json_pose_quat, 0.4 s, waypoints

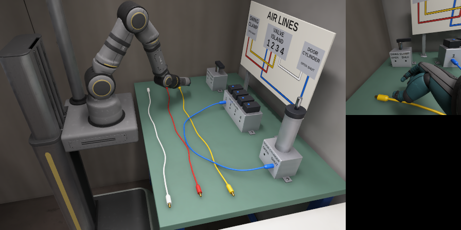R 444 242 62, 12 78 -62, 99 -16 -1, 18, tips 13 18 105, 12 60 105, 5 37 62. Base. Camera 154 -848 655, 17 80 -58, 98 -21 0
{"arm": {"position": [0.444, 0.242, 0.062], "rotation": [0.286, -0.686, -0.581, -0.331], "gripper": 0.018, "thumb": [0.013, 0.018, 0.105], "index": [0.012, 0.060, 0.105], "middle": [0.005, 0.037, 0.062]}, "base": [0.000, 0.000, 0.000]}

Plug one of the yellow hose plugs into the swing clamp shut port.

{"arm": {"position": [0.440, 0.297, 0.010], "rotation": [0.303, -0.641, -0.636, -0.305], "middle": [0.005, 0.037, 0.063]}}
